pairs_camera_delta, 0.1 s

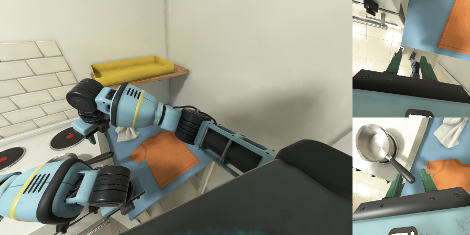R -306 74 466, -31 65 70, 38 -59 72, 45. L -165 296 418, -10 68 73, 83 -35 44, 45. Base. Head -22 39. Camera 1454, 0 -77 -63

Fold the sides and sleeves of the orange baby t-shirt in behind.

R: position x=+0 y=+0 z=+0 | L: position x=+0 y=+0 z=+0 | base forward=+6 left=-8 turn_left=+0.0
